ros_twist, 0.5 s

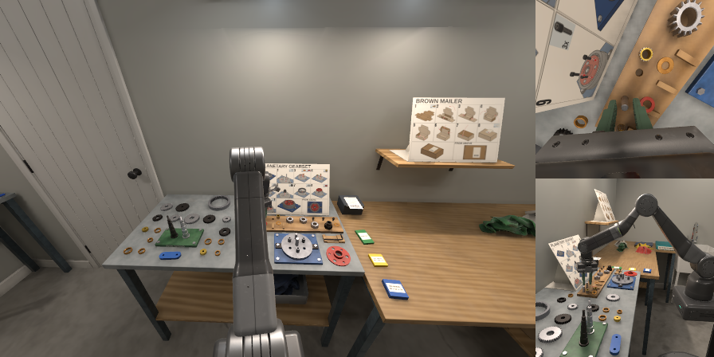R 693 -52 898, 0 0 -100, -90 -43 0, 27. Base. Camera -77 -8 1553, 87 -8 -49, -9 -100 0

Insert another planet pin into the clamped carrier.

twist: {linear: {x: 0.000, y: 0.000, z: 0.000}, angular: {x: 0.00, y: 0.01, z: 0.00}}
gripper: {position: 0.000}
cmd_vel: {linear: {x: 0.000, y: 0.000}, angular: {z: 0.000}}
